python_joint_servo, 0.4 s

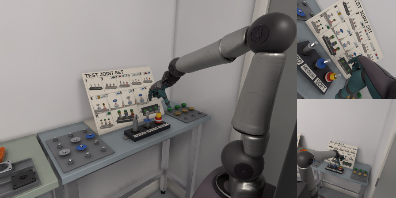R joints -20 -1 -40 111 -5 25 -22, 491 -161 117, 5 -32 -94, 100 0 6, 71, tips 15 -12 123, 16 105 124, 6 43 77, -10 40 66, -21 39 59. Torso joints 487. Base. Camera -28 547 428, 61 -73 -32, -76 -64 3
arm.servo_j([-0.354, -0.010, -0.691, 1.944, -0.088, 0.441, -0.376])
arm.gripper.move(0.071)
arm.move_thumb(0.015, -0.012, 0.123)
arm.move_index(0.016, 0.105, 0.124)
arm.move_middle(0.006, 0.043, 0.077)
arm.move_ring(-0.010, 0.040, 0.066)
arm.move_little(-0.021, 0.039, 0.059)
torso.move(0.487)
base.move(0.000, 0.000, 0.000)

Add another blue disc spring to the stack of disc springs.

arm.servo_j([-0.364, -0.018, -0.677, 1.929, -0.127, 0.464, -0.328])
arm.gripper.move(0.052)
arm.move_thumb(0.015, -0.001, 0.124)
arm.move_index(0.015, 0.087, 0.121)
arm.move_middle(0.006, 0.044, 0.075)
